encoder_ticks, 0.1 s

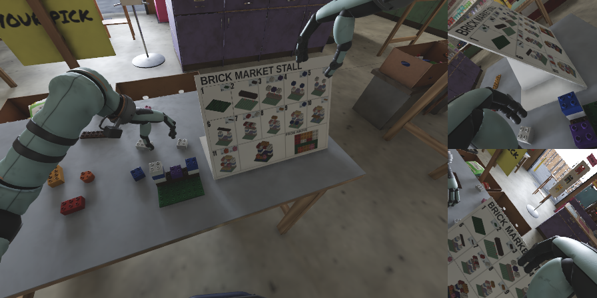R joints 89 68 -27 107 126 -120 73, 520 -198 1122, 0 0 -100, 91 42 0, 52, tips 13 7 104, 18 71 105, 3 71 105. L joints 59 44 -21 103 103 -102 33, 548 132 905, -9 -7 -99, -64 77 0, 51, tips 13 -7 104, 18 -71 105, 4 -71 105. Torso joints 163. Base. Camera 201 -7 1272, 64 -6 -77, -7 -100 2
3061,2819,1737,3262,3477,682,2876,52,13,7,104,18,71,105,3,71,105,2714,2549,1811,3223,3217,882,2426,51,13,-7,104,18,-71,105,4,-71,105,163,0,0,2048

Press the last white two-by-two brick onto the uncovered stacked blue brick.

3061,2819,1737,3262,3477,682,2876,52,13,8,104,18,71,105,3,71,105,2731,2520,1791,3190,3107,915,2552,51,13,-6,104,18,-71,105,4,-71,105,163,0,0,2048
